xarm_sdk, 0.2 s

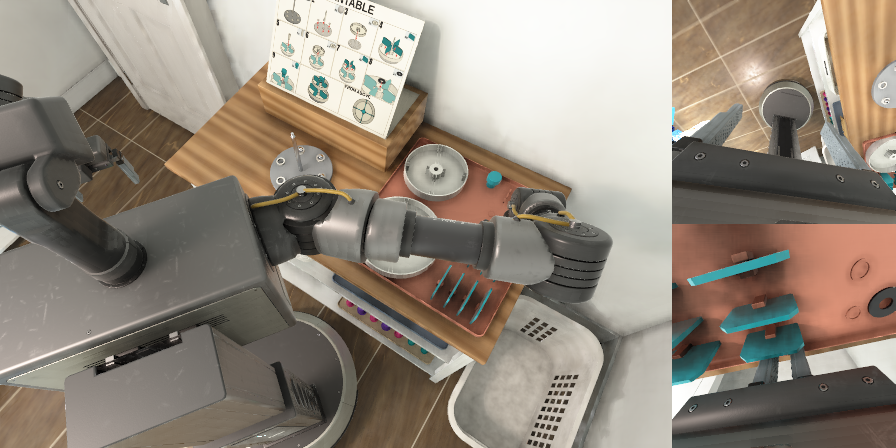R -50 -707 19, -17 -12 -98, 56 -83 1, 16. L 371 110 312, 0 0 -100, 0 -100 0, 110. Base. Camera -242 -226 1003, 44 -11 -89, -35 -93 -6
right.set_servo_cartesian([-49.6, -706.6, 19.2, 179.6, 12.0, 33.9])
right.set_gripper_position(124)
left.set_servo_cartesian([371.1, 109.8, 311.9, -180.0, 0.0, 0.1])
left.set_gripper_position(850)
base.move(0.0, 0.0, 0.0)

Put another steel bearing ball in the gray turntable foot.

right.set_servo_cartesian([-49.6, -706.8, 21.0, 179.6, 12.0, 33.9])
right.set_gripper_position(3)
left.set_servo_cartesian([371.1, 110.0, 311.9, -180.0, 0.0, 0.1])
base.move(0.2, -0.1, 0.0)
